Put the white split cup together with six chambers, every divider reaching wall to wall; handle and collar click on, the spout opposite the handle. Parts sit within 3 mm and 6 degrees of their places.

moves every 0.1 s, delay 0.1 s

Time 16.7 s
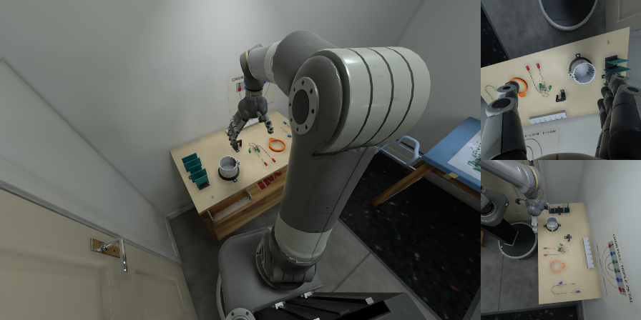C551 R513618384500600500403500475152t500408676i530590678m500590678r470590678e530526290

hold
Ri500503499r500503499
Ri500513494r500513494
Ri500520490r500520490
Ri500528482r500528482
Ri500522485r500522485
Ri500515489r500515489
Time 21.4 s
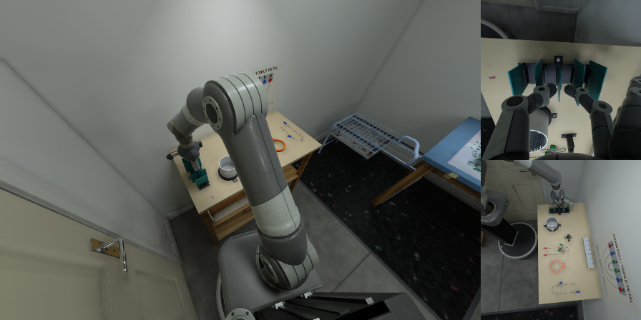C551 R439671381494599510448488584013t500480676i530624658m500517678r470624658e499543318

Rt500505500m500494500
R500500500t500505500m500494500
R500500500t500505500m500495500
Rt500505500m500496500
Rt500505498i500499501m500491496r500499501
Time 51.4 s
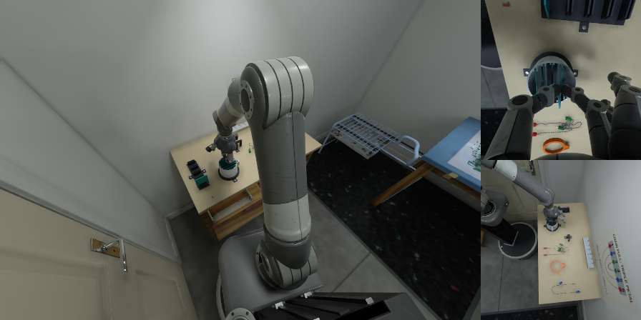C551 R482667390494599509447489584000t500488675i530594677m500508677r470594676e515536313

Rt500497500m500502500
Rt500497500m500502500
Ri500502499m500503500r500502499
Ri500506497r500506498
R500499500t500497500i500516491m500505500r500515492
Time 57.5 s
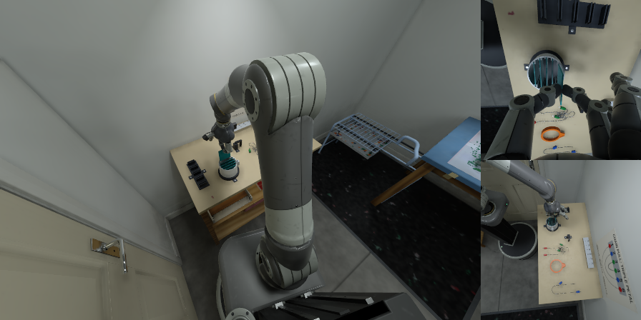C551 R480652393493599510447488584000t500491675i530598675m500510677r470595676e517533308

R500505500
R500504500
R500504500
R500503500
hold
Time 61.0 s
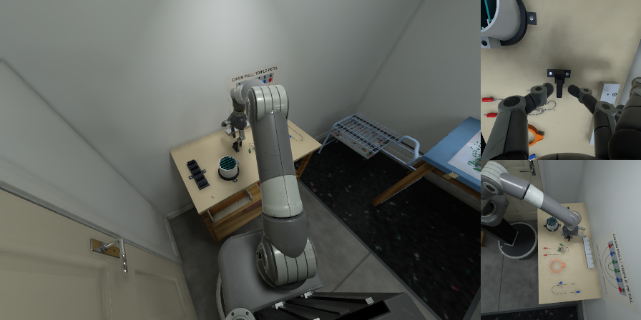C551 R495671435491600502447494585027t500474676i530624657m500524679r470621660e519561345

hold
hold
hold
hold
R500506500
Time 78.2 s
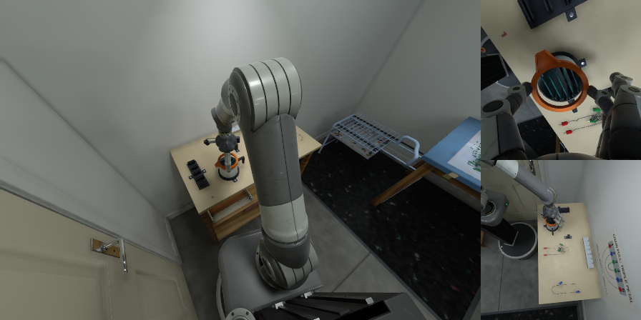C551 R485665387500600501489499599101t500435676i530598676m500559678r470597676e511536312

R499504500501500501500
R499504499
R500504500
R500505500
R500505500
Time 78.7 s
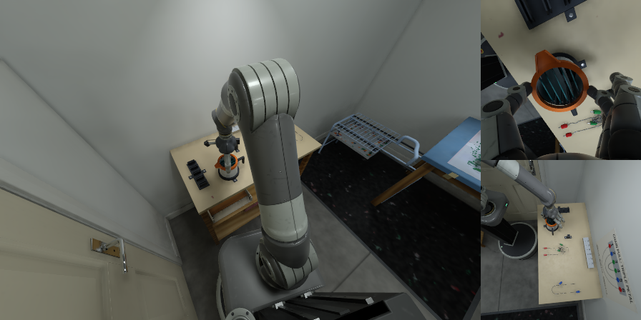C551 R484668387499600502489498599101t500435676i530598676m500559678r470597676e510537313

R501503500
R500501500
hold
hold
hold
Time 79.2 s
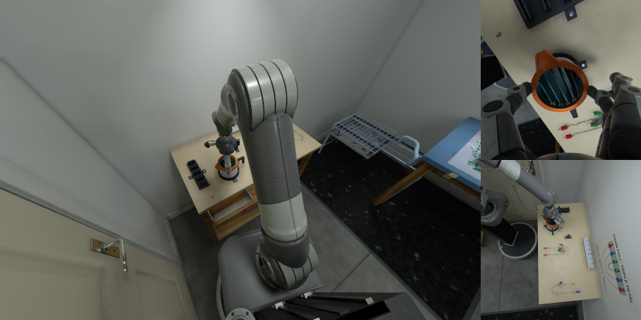C551 R484669387499600502489498599101t500435676i530598676m500559678r470597676e510537314

R501502500
R500504500
R500506500
R500508500
R500509500
R500511500
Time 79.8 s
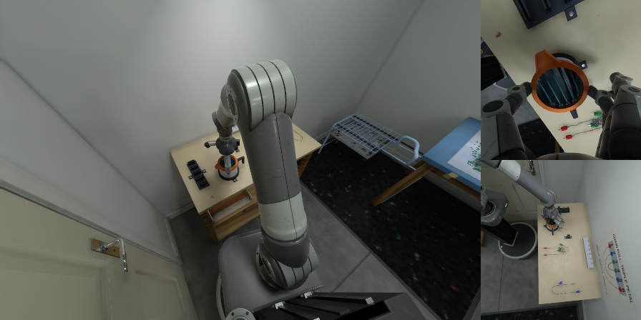C551 R484670387499600502489498599101t500435676i530598676m500559678r470597676e510538315

hold
hold
R500506500
R500502500
R500499500
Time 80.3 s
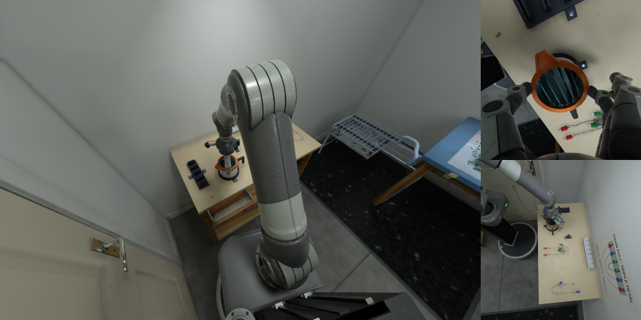C551 R484670387499600501489499599101t500435676i530598676m500559678r470597676e510538315

R500497499
R500497499
R500497500
hold
hold
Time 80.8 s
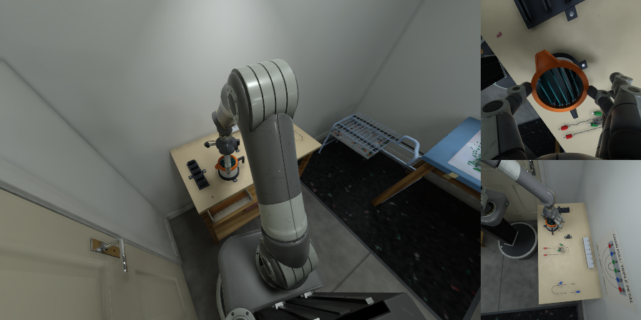C551 R484669387499600502489498599101t500435676i530598676m500559678r470597676e510537314

hold
R500500500t500526499m500461494
R500502500t500509501m500487500
Rt500499500m500501500
Rt500498500m500502500
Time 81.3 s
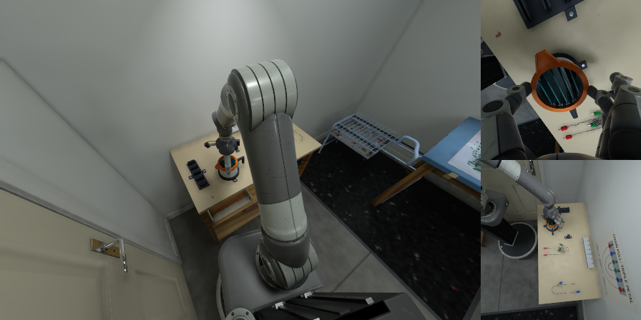C551 R484670387499600502489498599103t500434676i530598676m500560678r470597676e510537314

Rt500497500m500503500
Rt500496500m500503500
Rt500487501i500513492m500518500r500513492
Rt500485501i500520488m500517500r500517490
Rt500490500i500520487m500512499r500516490
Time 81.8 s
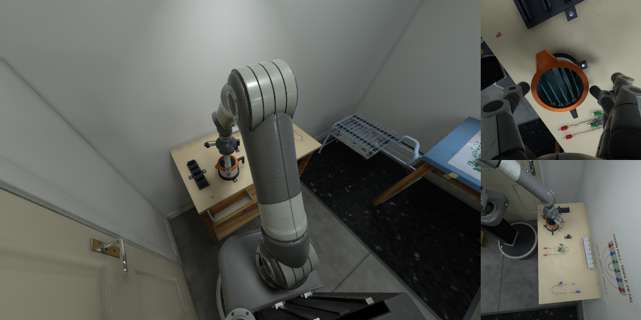C551 R484670387499600502489498599124t500425676i530603672m500572679r470603673e510537314

R501499500t500497499i500514490r500515489
R501493500i500505495r500511491
R500485500i500505496r500509493
R500474500i500505496r500505496
R500465500
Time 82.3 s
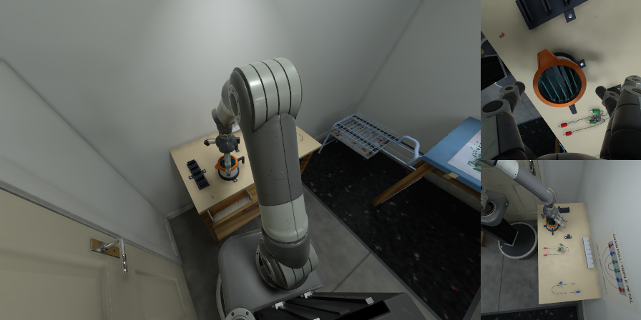C551 R484665387499600502489498599137t500419676i530619662m500579678r470623658e511536312

R500463500i500505496
R500468500
R500479500
R500487500
R500493500i500502498
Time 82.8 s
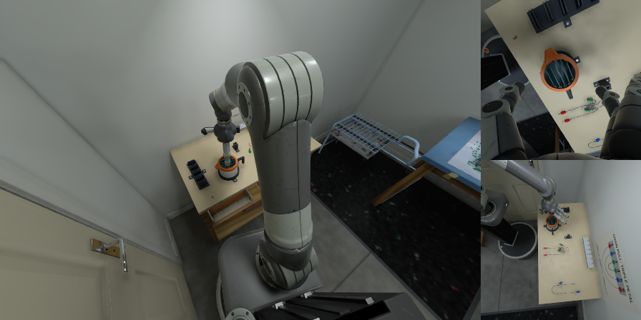C551 R484649387499600502489498599137t500419676i530623659m500579678r470624657e515532305

R500497500r500500499
R500499500
Ri500503497r500501499
hold
hold
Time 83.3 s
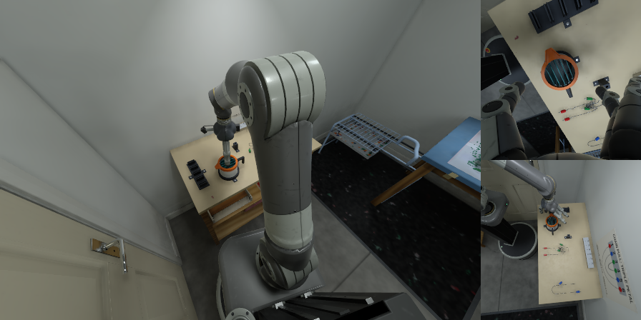C551 R484647387499600502489498599137t500419676i530622659m500579678r470625656e515531304

hold
hold
hold
hold
hold
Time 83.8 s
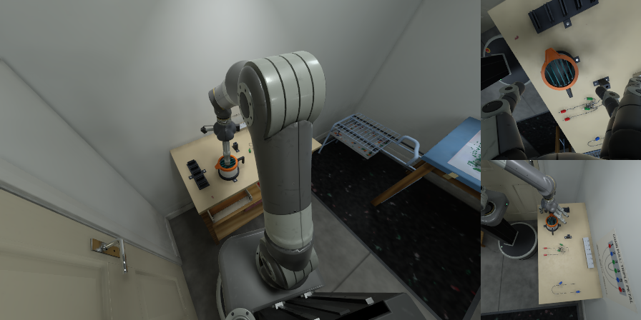C551 R484647387499600502489498599137t500419676i530622659m500579678r470625657e515531304

hold
hold
hold
hold
hold
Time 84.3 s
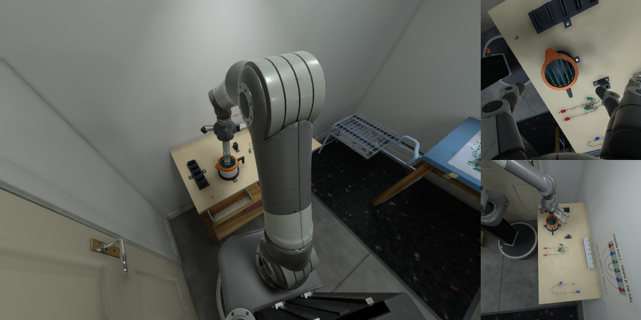C551 R484647387499600502489498599137t500419676i530622659m500579678r470625657e515531304

done
